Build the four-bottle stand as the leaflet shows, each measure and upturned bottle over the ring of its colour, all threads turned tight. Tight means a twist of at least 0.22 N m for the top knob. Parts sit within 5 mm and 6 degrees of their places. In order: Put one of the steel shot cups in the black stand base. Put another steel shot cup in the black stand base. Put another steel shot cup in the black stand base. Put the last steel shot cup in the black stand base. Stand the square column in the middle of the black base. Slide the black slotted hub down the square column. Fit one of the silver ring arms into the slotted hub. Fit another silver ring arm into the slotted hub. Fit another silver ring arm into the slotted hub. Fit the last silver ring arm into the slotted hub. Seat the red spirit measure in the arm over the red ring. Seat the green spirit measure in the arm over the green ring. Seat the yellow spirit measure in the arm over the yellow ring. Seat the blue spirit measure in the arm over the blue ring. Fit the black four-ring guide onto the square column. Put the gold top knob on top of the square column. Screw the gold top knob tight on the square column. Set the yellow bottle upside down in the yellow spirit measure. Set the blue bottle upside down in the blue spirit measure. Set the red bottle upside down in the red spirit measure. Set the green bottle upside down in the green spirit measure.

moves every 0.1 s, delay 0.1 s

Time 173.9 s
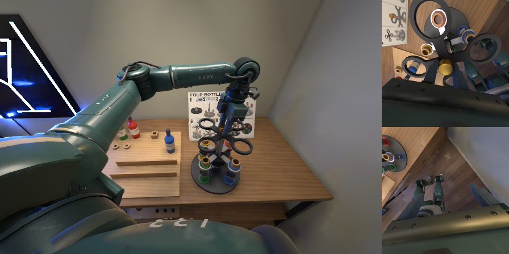C540 R595539257500600500586500449110e610496184 L531584345486599498517500401033e464537342 E530540

hold
hold
hold
L500500499500487500500
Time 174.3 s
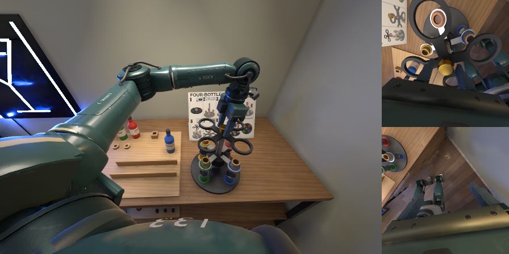C540 R595539257500600500586500449110e610496184 L531584345486599497517499401050e464537342 E530540

L500500499500465500500e496497500
L501500499500448500500
L501499499500442501500
L502500498499442501500
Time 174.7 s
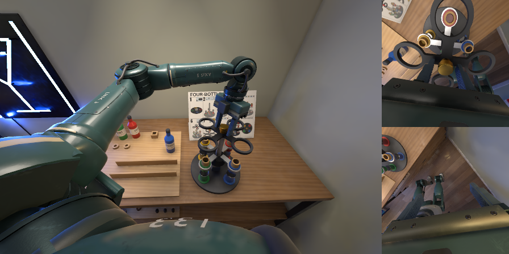C540 R595538257500600500586500449110e609496184 L531583344490599491565500424050e462536342 E530540

L502500498499442501500
L502500499499442501500
L502500500500442500500
L502500500500441500500
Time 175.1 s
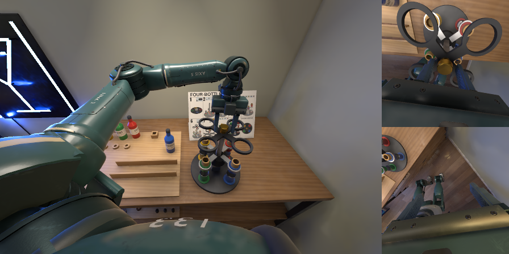C540 R595538257500600500586500449110e609496184 L532584344499599486600500497050e459537342 E530540

L502500500499442501500
L502500501499442501500e489495500
L501500502499442501500
L501500502499442501500
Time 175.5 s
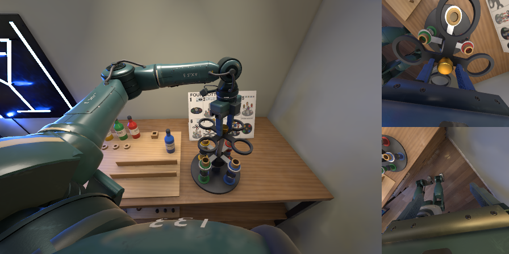C540 R595539257500600500586500449110e609497184 L532584344510599490569500573050e453537342 E530540

L500501501499442501500
L500500502500442501500e495490498
L500500502500442501500
L499500502500442501500
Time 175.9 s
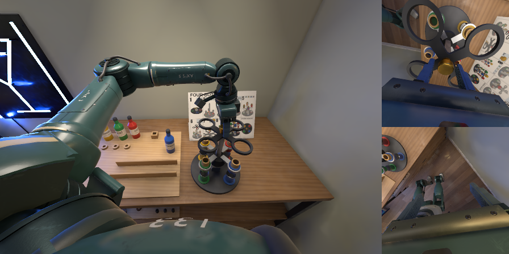C540 R595539257500600500586500449110e610496184 L533584345514599501492500600050e450533342 E530540

L499500502499442501500
L499500502499441501500
L499500501499441501500
L498500501500442501500
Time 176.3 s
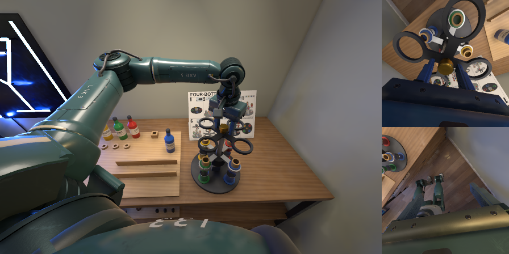C540 R595538257500600500586500449110e609496184 L532583346508599510420500560050e452530342 E530540

L497500501500441501500
L498500500500441501500
L498501500500442501500e513492498
L498500499500442501500
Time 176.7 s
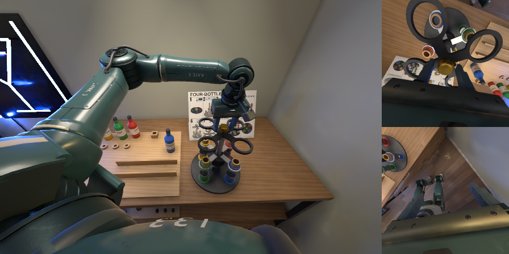C540 R595538257500600500586500449110e609496184 L531583346497599513402500481050e457528341 E530540

L498499499499442501500
L499500498499442501500
L499501499500441501500
L499501499500454500474
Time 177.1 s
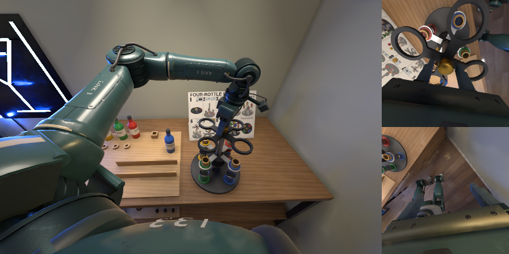C540 R595539257500600500586500449110e609496184 L531584345488599506449499414050e462526340 E530540

L499500499500476500500
hold
hold
hold
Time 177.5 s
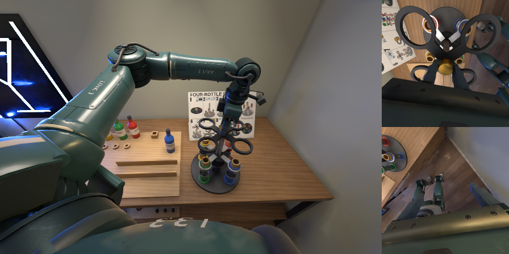C540 R595539257500600500586500449110e610496184 L530584345486599503478500402032e463526340 E530540

hold
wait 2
L501500501500523500500
L501500502500546499500
L501500502500558499500
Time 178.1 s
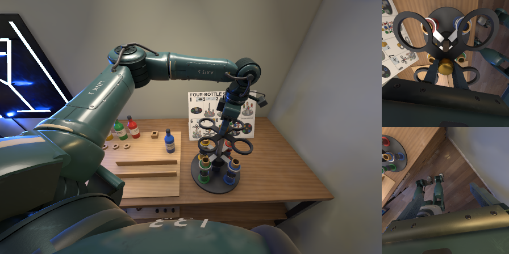C540 R595539257500600500586500449110e609496184 L531584345487599505458499409032e463526340 E530540

L502500501500559499500e490500501
L502500501501558499500
L502500501501558498500
L503500500500558498500
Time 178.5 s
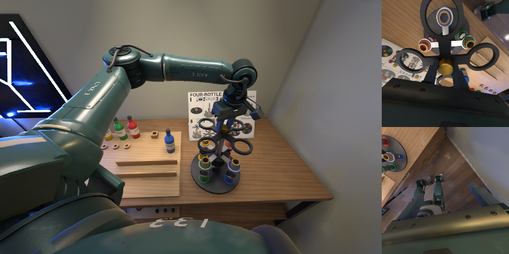C540 R595539257500600500586500449110e609496184 L531584346495599513404499471032e459527341 E530540

L503500500500558498500
L503500499500559498500
L503500499500559497500e485505501
L503500498500559497500
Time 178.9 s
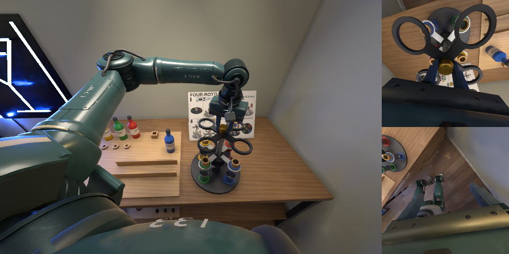C540 R595539257500600500586500449110e610496184 L532584346505599512414499551032e454529342 E530540

L502500498499558498500
L502499497499558498500
L502499497499558498500
L501499497499558498500
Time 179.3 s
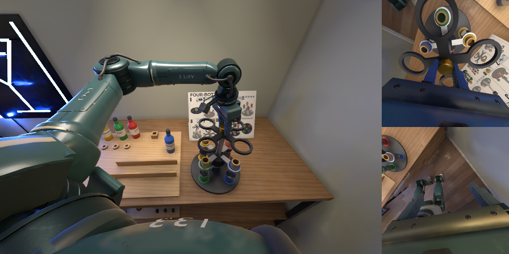C540 R595539257500600500586500449110e610496184 L532584345513599503480499598032e451532342 E530540

L500499498499559499500e504506501
L500499498500559499500
L499499498500558499500
L499499498500558499500
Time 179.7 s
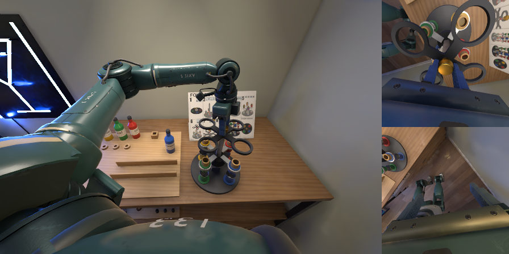C540 R595539257500600500586500449110e610496184 L532585344511599491560501580032e451536342 E530540

L499499499501558499500
L499499499501559499500e514500500
L498499500501559498500
L498499500501558498500
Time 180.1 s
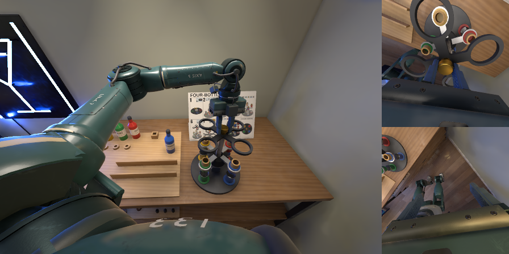C540 R595540257500600500586500449110e610497184 L532585344500599485600501509032e457538342 E530540

L499499501501558498500
L499500501501559498500
L499500501500558498500
L499500501500558498500e505496499
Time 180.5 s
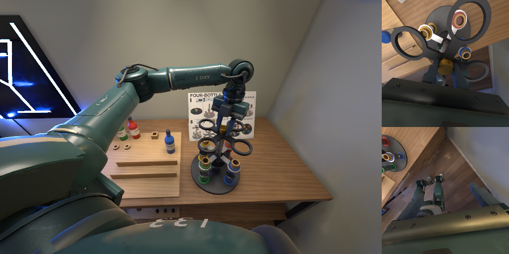C540 R595540257500600500586500449110e610497184 L531585344489599490573501432032e462538342 E530540

L500500501499555498500
L500500501499535499500
L501500500499514499500
hold
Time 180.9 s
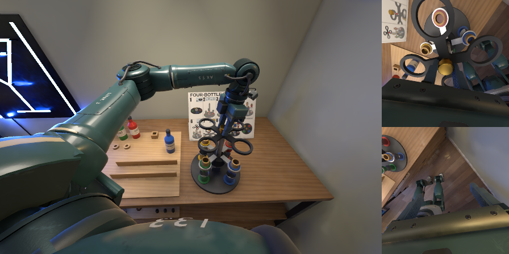C540 R595539257500600500586500449110e610497184 L530585345486599498520501402032e464536342 E530540

hold
L500500500499500500518
hold
hold
hold
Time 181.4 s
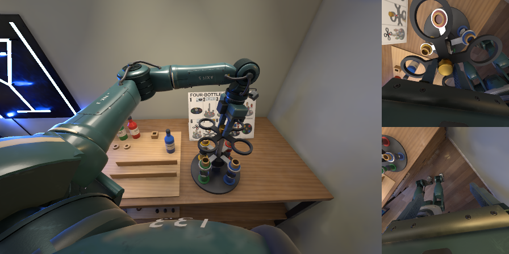C540 R595539257500600500586500449110e610497184 L531585345486599497519500402042e464537342 E530540

L500500500500496500500
L500500499500476500500
L501499498499455500500
L501499499499444500500
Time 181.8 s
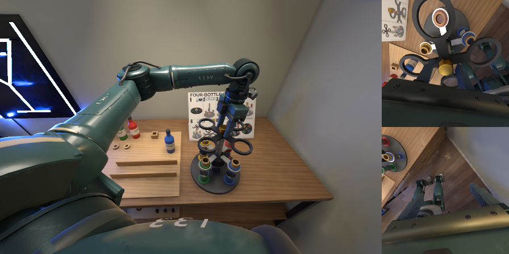C540 R595539257500600500586500449110e610497184 L531585345486599496532500405050e463537342 E530540

L502500499500442501500
L502500498499442501500
L502500499499442501500
L501500500499442501500e487498501
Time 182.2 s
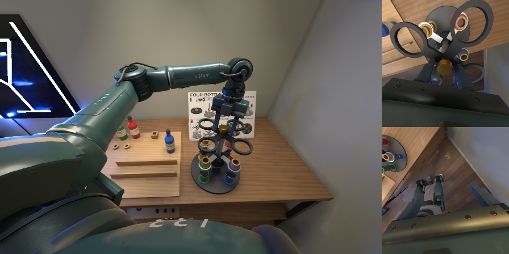C540 R595539257500600500586500449110e610497184 L531584344494599487591500458050e460538342 E530540

L502500500500441501500
L502500500500441501500
L502500501500442501500
L501500502499442500500e486494499
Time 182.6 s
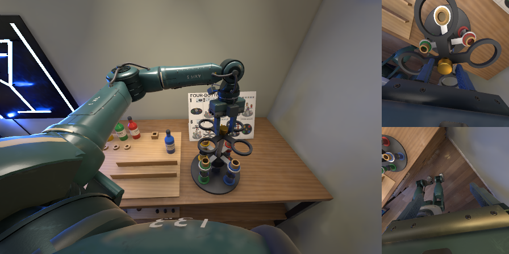C540 R595540257500600500586500449110e610497184 L532585344505599487592501539050e455538343 E530540

L501500501499442500500
L501500501499442501500
L501499502499442501500
L500500502500442501500
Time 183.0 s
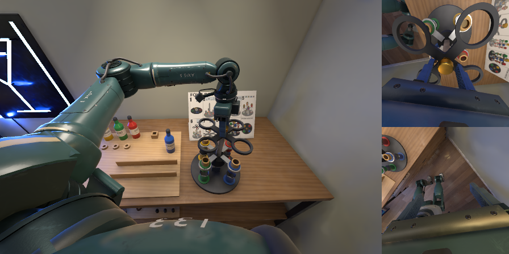C540 R595539257500600500586500449110e610496184 L533584345513599495532501595050e451534342 E530540

L499500502500442501500
L499500502499441501500
L499501502499442501500
L498501501499442501500e509491499
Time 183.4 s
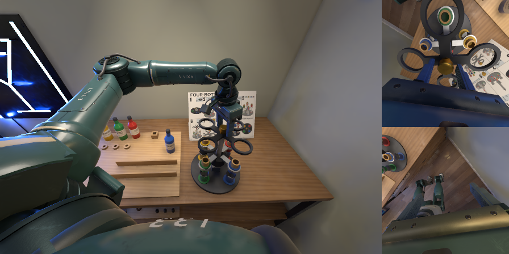C540 R595539257500600500586500449110e610496184 L532584346512599506451500587050e451532342 E530540

L498500501500442501500
L498500501500442501500
L498500500500442501500
L498500500499441501500
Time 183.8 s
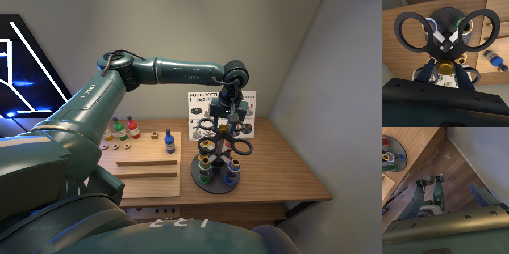C540 R595539257500600500586500449110e610497184 L532585346503599513403500523050e455529342 E530540

L498500500499441501500e513494498
L498500499500442501500
L498500499500442501500
L499500498500442501500
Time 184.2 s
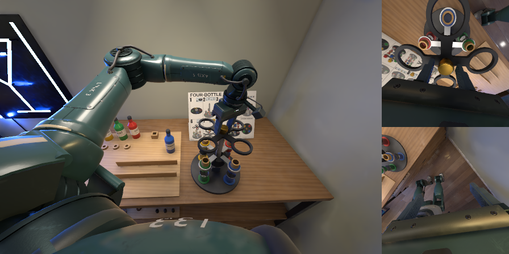C540 R595539257500600500586500449110e610497184 L531584346492599511419500442050e460527341 E530540

L499500498500445501474
L500500499500465500500
L500500500500487500500
hold
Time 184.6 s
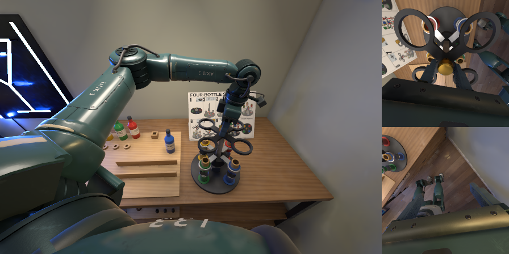C540 R595539257500600500586500449110e610497184 L531585345486599503476500403037e463527340 E530540

L500500500500500500500
hold
hold
L500500500500500500490
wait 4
L500500501500523500500
L500500502500547499500
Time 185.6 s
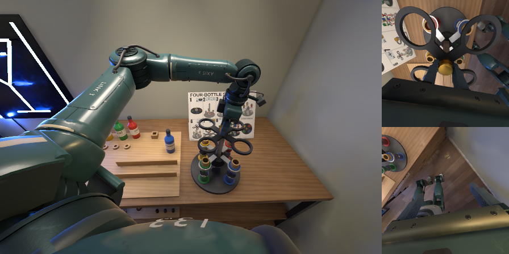C540 R595539257500600500586500449110e610497184 L531585345486599503478500402032e463527340 E530540

L501500502500558499500e492498500
L501500501500558499500
L502500501501558499500
L502500501500558498500
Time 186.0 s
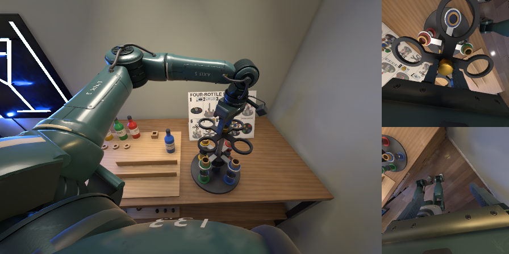C540 R595539257500600500586500449110e610496184 L531584346492599511418499443032e460526341 E530540

L503500501500558498500
L503500500500558498500
L503500499500558498500
L503500498500559497500e485505501
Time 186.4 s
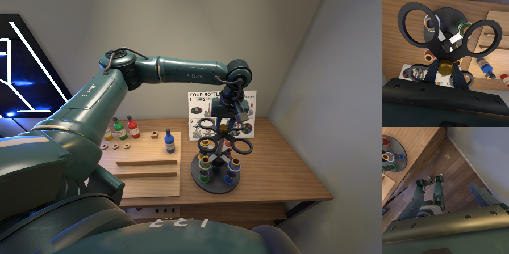C540 R595539257500600500586500449110e610496184 L532584346502599513402499522032e456529341 E530540

L503500498500559497500
L502499498499558498500
L502499497499558498500
L502499497499558498500
